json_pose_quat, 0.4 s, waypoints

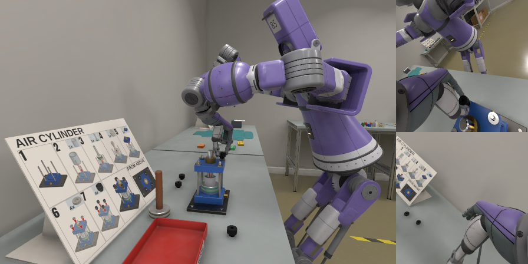R 496 -80 339, 0 0 -100, 100 0 0, 96, tips 15 -12 123, 21 106 124, 4 106 125, -13 107 122. L 442 259 163, 0 0 -100, 74 67 0, 12, tips 15 -28 124, 15 -67 126, 6 -45 63, -10 -43 55. Base. Camera 505 1025 350, 2 -99 -16, -100 -2 0
{"right": {"position": [0.496, -0.080, 0.339], "rotation": [0.000, -0.707, -0.707, 0.000], "gripper": 0.096, "thumb": [0.015, -0.012, 0.123], "index": [0.021, 0.106, 0.124], "middle": [0.004, 0.106, 0.125], "ring": [-0.013, 0.107, 0.122]}, "left": {"position": [0.442, 0.259, 0.163], "rotation": [0.000, -0.406, -0.914, -0.002], "gripper": 0.012, "thumb": [0.015, -0.028, 0.124], "index": [0.015, -0.067, 0.126], "middle": [0.006, -0.045, 0.063], "ring": [-0.010, -0.043, 0.055]}, "base": [0.000, 0.000, 0.000]}

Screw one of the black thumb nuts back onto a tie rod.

{"right": {"position": [0.496, -0.081, 0.339]}, "left": {"position": [0.442, 0.259, 0.166], "rotation": [0.001, 0.031, -1.000, -0.002], "gripper": 0.017, "thumb": [0.016, -0.025, 0.124], "index": [0.015, -0.070, 0.126], "middle": [0.006, -0.044, 0.067], "ring": [-0.010, -0.041, 0.059]}}
